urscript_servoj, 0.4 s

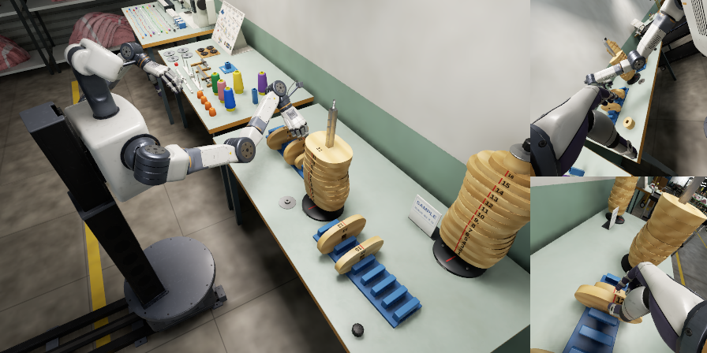R joints 64 -1 -28 49 -17 -113 117, 719 -213 163, 30 -7 -95, -23 -97 0, 16, tips 15 25 125, 15 68 126, 7 43 74, -10 40 66, -22 39 59. L joints 7 68 26 130 121 -78 -25, 355 251 334, 12 -32 -94, -32 88 -34, 96, tips 15 12 123, 21 -106 124, 4 -106 125, -13 -107 122, -28 -104 102. Torso joints 592. Base. Camera -110 -998 998, 44 58 -69, 76 -65 -6
servoj([1.1175, -0.0246, -0.4874, 0.8580, -0.3029, -1.9764, 2.0337]) # right
rq_move(212) # right
set_thumb([0.015, 0.025, 0.125]) # right
set_index([0.015, 0.068, 0.126]) # right
set_middle([0.007, 0.043, 0.074]) # right
set_ring([-0.010, 0.040, 0.066]) # right
set_little([-0.022, 0.039, 0.059]) # right
servoj([0.1286, 1.1911, 0.4504, 2.2612, 2.1119, -1.3680, -0.4422]) # left
rq_move(0) # left
set_thumb([0.015, 0.012, 0.123]) # left
set_index([0.021, -0.106, 0.124]) # left
set_middle([0.004, -0.106, 0.125]) # left
set_ring([-0.013, -0.107, 0.122]) # left
set_little([-0.028, -0.104, 0.102]) # left
set_torso([0.592])
set_base([0.000, 0.000, 0.0000])

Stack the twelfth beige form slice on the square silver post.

servoj([1.0934, -0.0210, -0.4933, 0.8677, -0.3096, -1.9599, 2.0380]) # right
rq_move(213) # right
set_little([-0.021, 0.039, 0.059]) # right
set_base([0.000, 0.000, -0.0002])
